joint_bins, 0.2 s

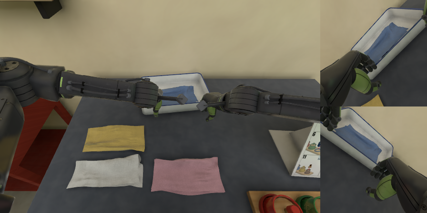R joints 85 57 -101 123 43 -62 72, 462 -188 91, 1 1 -100, 99 14 1, 33, tips 15 23 124, 21 71 125, 4 71 125, -13 72 121, -28 74 109. L joints 90 22 -105 109 46 -73 91, 483 11 93, 1 0 -100, -99 12 -1, 34, tips 15 -22 124, 21 -71 125, 4 -71 125, -13 -72 122, -27 -74 109. Torso joints 407. Base. Head 0 50. Camera 100 -1 571, 64 0 -77, 0 -100 0

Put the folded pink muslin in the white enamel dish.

122 137 121 148 111 124 142 89 128 128 128 128 128 128 128 128 128 128 128 128 128 128 128 123 126 125 150 117 112 149 90 128 128 128 128 128 128 128 128 128 128 128 128 128 128 128 130 128 128 128 128 128
